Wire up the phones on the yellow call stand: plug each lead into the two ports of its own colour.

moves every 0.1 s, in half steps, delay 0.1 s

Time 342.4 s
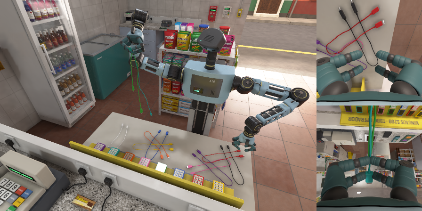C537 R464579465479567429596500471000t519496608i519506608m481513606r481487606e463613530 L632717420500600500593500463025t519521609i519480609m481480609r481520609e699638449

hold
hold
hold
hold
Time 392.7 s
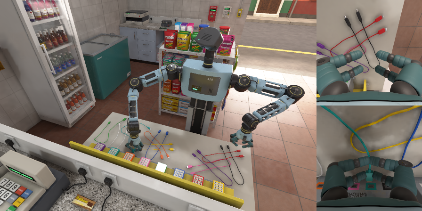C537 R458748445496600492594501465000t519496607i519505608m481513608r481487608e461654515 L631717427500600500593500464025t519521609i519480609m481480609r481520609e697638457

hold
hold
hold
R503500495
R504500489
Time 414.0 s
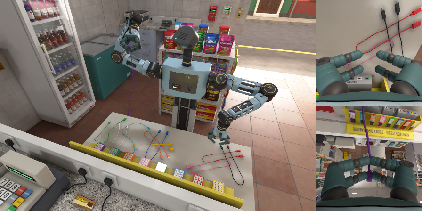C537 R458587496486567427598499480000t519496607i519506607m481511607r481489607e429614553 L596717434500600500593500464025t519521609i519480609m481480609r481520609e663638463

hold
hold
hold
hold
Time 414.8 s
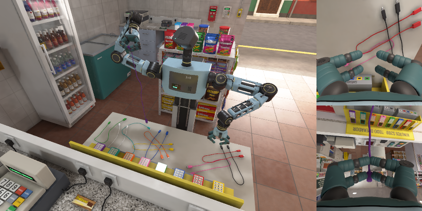C537 R458587496486567427598499480000t519496607i519506607m481511607r481489607e429614553 L597717434500600500593500464025t519521609i519480609m481480609r481520609e663638463

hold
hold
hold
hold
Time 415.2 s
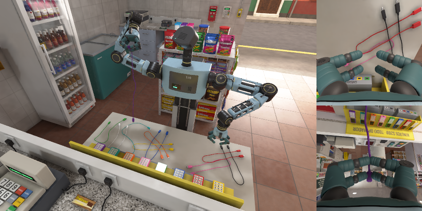C537 R458587496486567427598499480000t519496607i519506607m481511607r481489607e429614553 L597717434500600500593500464025t519521609i519480609m481480609r481520609e663638463

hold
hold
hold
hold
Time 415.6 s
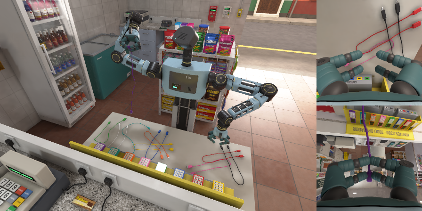C537 R458587496486567427598499480000t519496607i519506607m481511607r481489607e429614553 L597717434500600500593500464025t519521609i519480609m481480609r481520609e663638463

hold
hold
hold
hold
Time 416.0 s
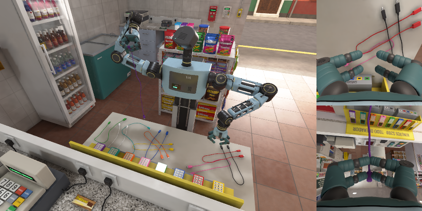C537 R458587496486567427598499480000t519496607i519506607m481511607r481489607e429614553 L597717434500600500593500464025t519521609i519480609m481480609r481520609e663638463

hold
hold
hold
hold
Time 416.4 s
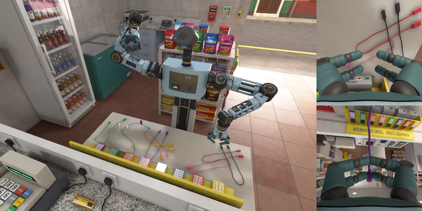C537 R458587496486567427598499480000t519496607i519506607m481511607r481489607e429614553 L597717434500600500593500464025t519521609i519480609m481480609r481520609e663638463

R498524498
R489552494
R468588479502500500500
R445614465504500499500
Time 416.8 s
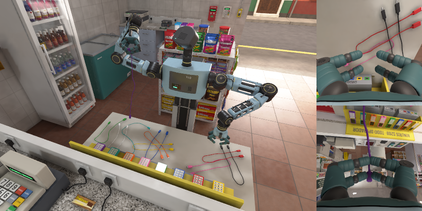C537 R456593495486567427598500480000t519496607i519506607m481511607r481489607e427620556 L597717434500600500593500464025t519521609i519480609m481480609r481520609e663638463

R421636445506500499500
R404650432508500499500
R399660425514500498500
R403666424522502498500
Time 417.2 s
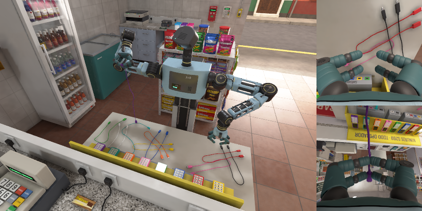C537 R442617484487570430598499480000t519496607i519506607m481511607r481489607e429638564 L597717434500600500593500464025t519521609i519480609m481480609r481520609e663638463

R416676430530504497500
R430684440538504495500
R451694456543506492500e500504502
R466702470549506489500
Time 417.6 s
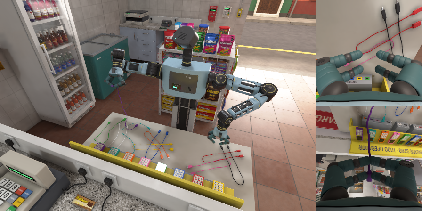C537 R430646473489583445598499479000t519496607i519506607m481511607r481489607e431641568 L597717434500600500593500464025t519521609i519480609m481480609r481520609e663638463

R474704478551508489500t500514487
R472704479551510489500
R462700470551512489500
R452696460548514487500
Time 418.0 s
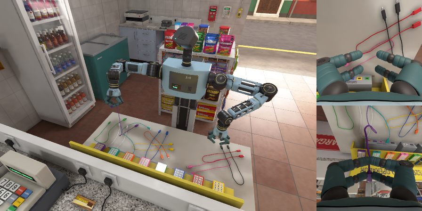C537 R425679470493595471597499474000t519496607i519506607m481511607r481489607e428638561 L597717434500600500593500464025t519521609i519480609m481480609r481520609e663638463

R442692450545516488500
R439686442539516489500e475480340 Le498500500
R444670437527512493500e489492339
R450648438516508497500e500508356
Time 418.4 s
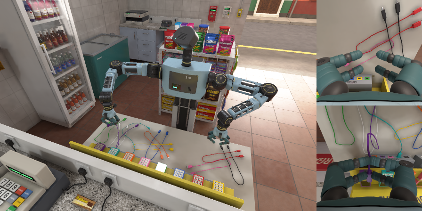C537 R417707462500600493594498467000t519496607i519506607m481511607r481489607e423634544 L596717434500600500593500464025t519521609i519480609m481480609r481520609e663638463

R462612446
R476578458
R487546472
R493522483
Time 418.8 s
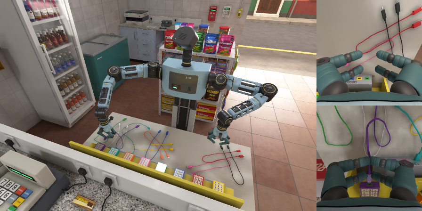C537 R411726454501600498593499465000t519496607i519506607m481511607r481489607e424637522 L597717434500600500593500464025t519521609i519480609m481480609r481520609e663638463

R499508492498500502500
R499502496
hold
hold
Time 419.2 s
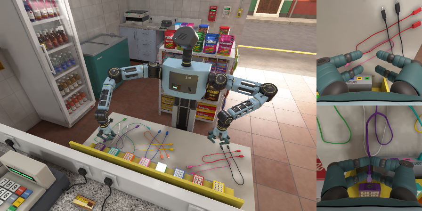C537 R410728452500600497594499465000t519496607i519506607m481511607r481489607e424638521 L597717434500600500593500464025t519521609i519480609m481480609r481520609e663638463

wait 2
R500496498502500502500
R499496492
R497496484503500504500
R494498479
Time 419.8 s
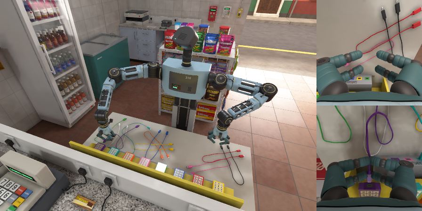C537 R410727451499600498593500465000t519496607i519506607m481511607r481489607e425638519 L597717434500600500593500464025t519521609i519480609m481480609r481520609e663638463

R494498481
R495498483
R496498487
R496498487
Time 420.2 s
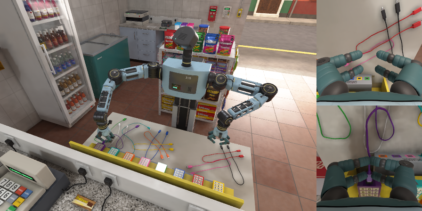C537 R409727448498600499594501465000t519496607i519506607m481511607r481489607e426638516 L597717434500600500593500464025t519521609i519480609m481480609r481520609e663638463

R493498485
R492500481
R493500483
hold
